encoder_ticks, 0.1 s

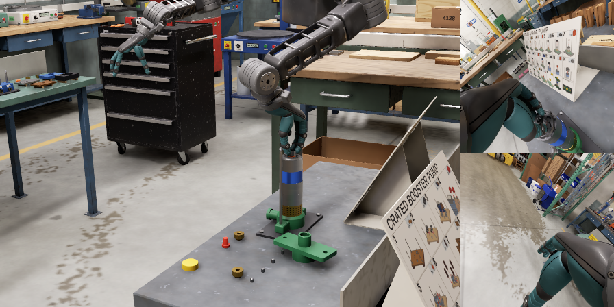R joints 67 44 -79 99 -138 67 -119, 612 -173 291, 0 0 -100, 100 0 0, 96, tips 15 -12 123, 21 106 124, 4 106 125, -13 107 122. L joints 13 82 -35 72 -80 102 17, 289 630 210, 1 0 -100, 85 53 0, 14, tips 17 -30 124, 24 -59 125, 6 -59 125, -10 -40 60. Torso joints 470. Base. Camera 773 2032 663, -22 -93 -30, -97 23 -2
2815,2552,1146,3175,473,2807,694,96,15,-12,123,21,106,124,4,106,125,-13,107,122,2192,2977,1651,2872,1136,3204,2242,14,17,-30,124,24,-59,125,6,-59,125,-10,-40,60,470,0,0,2048

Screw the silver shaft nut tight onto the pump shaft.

2815,2553,1146,3175,473,2807,694,96,15,-12,123,21,106,124,4,106,125,-13,107,122,2204,2991,1621,2983,972,3214,2034,0,16,-46,119,23,-53,122,6,-52,122,-10,-41,58,470,0,0,2048
